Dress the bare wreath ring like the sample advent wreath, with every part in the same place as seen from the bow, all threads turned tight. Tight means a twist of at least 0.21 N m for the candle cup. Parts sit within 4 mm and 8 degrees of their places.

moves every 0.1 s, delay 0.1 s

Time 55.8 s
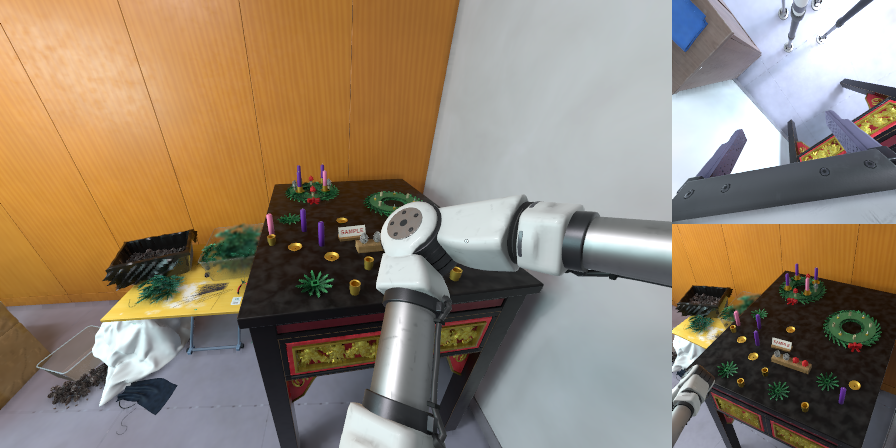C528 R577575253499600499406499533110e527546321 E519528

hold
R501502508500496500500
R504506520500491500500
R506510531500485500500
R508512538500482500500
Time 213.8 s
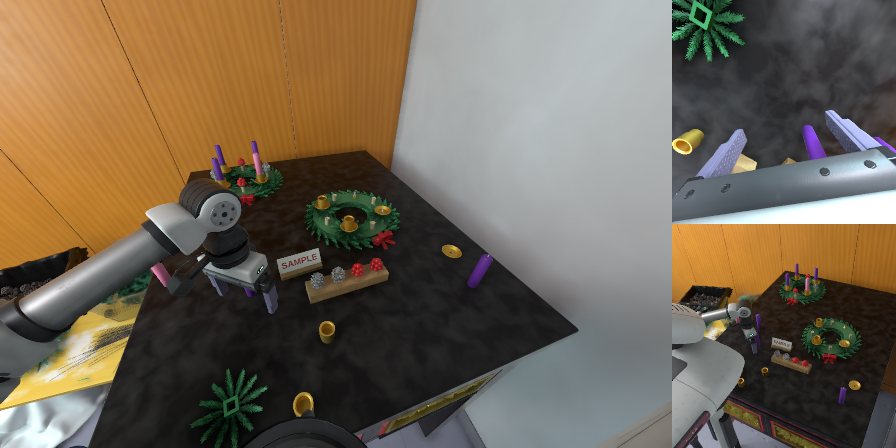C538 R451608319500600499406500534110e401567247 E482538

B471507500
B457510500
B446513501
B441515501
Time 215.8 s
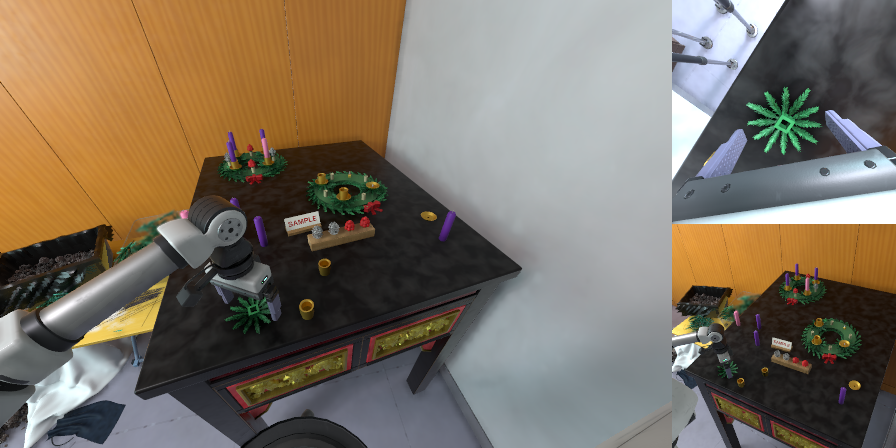C538 R452616319501600499406501534110e401571247 E482538

R500506500
hold
R500500500500500500497
hold
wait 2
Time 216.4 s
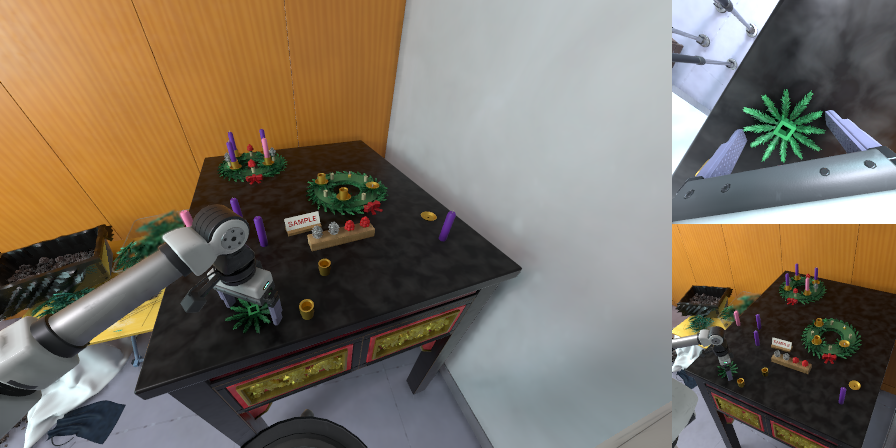C538 R452619319501600499406501534110e400573246 E482538

hold
R500500500500500500497
hold
R500500500500500500497
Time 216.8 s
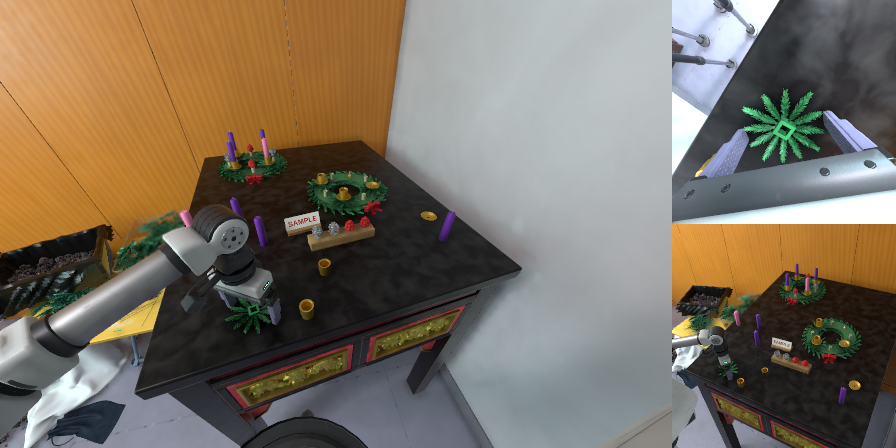C538 R452619319501600499406501534104e400573246 E482538

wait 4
R500500500500500500497
hold
hold
hold
R500500500500500500497
R500500501
hold
hold
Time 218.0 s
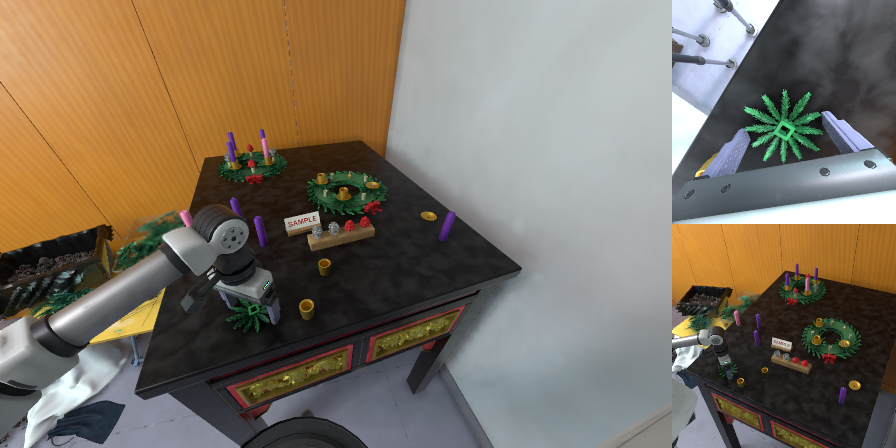C538 R451619319501600499406501534100e400573247 E482538

R500500500500500500497
hold
R500497500
R500486500
R500472500500500500497
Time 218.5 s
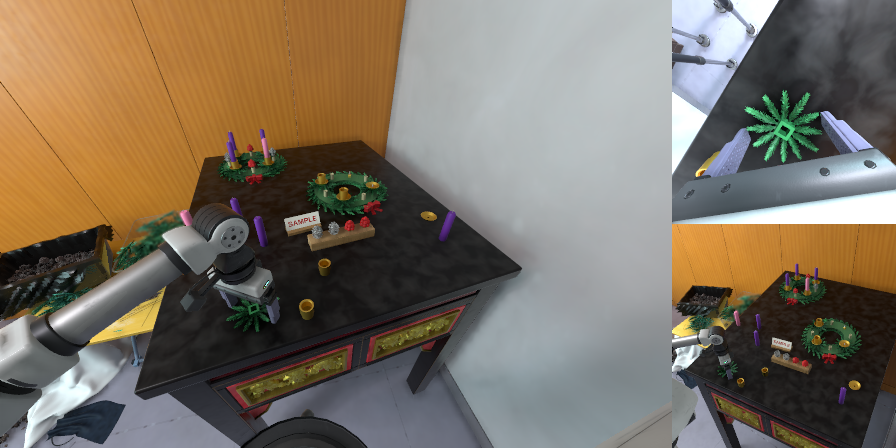C538 R452617320501600499406501534098e401572247 E482538

R500458500
R500450500
R500455500
R500466500500500500497
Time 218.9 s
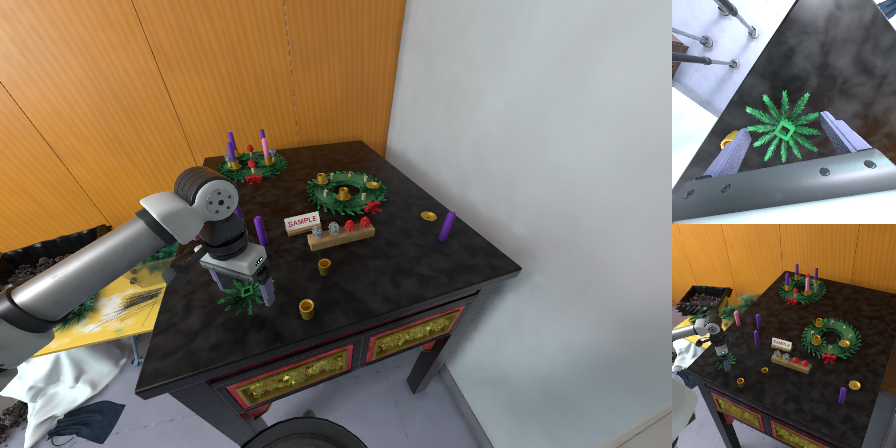C538 R451601320501600499406501534097e402566248 E482538

R500481500
hold
hold
R500501501500500500497
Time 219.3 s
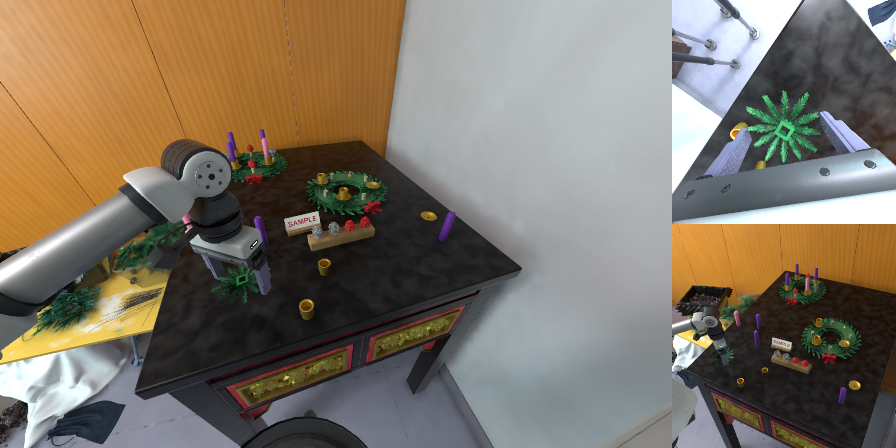C538 R451594320501600499406501534095e403561249 E482538

hold
hold
B502498500
R500500500500500500497 B505494500
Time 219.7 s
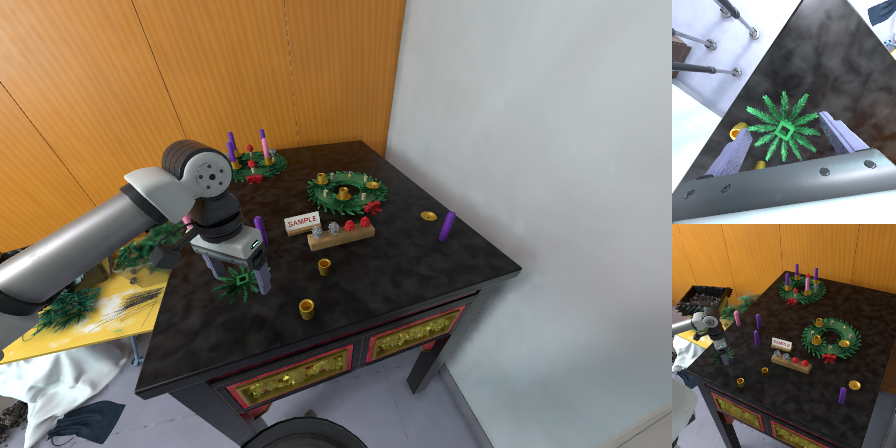C538 R451594320501600499406501534094e403561249 E482538

B511488500
B516482500
B522475499
R500501500500500500497 B526470499
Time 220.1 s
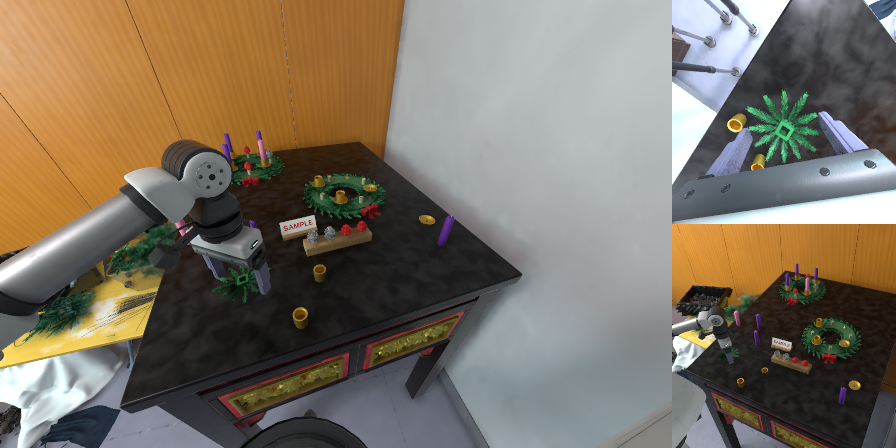C538 R451594320501600499406501534093e402561248 E482538

B530465499
B533462500
R500500501 B535459499
R500500501500500500497 B537457499
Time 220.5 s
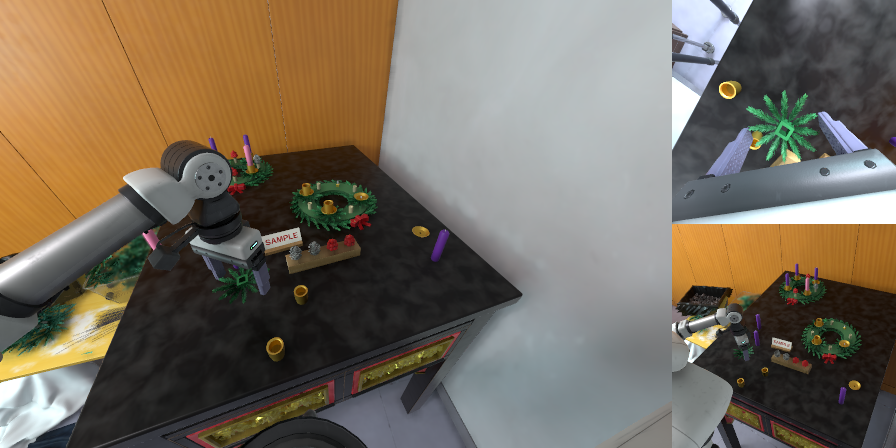C538 R451594320501600499406501534092e401561246 E482538

B537456499
B537457500
B536458499
B534461499
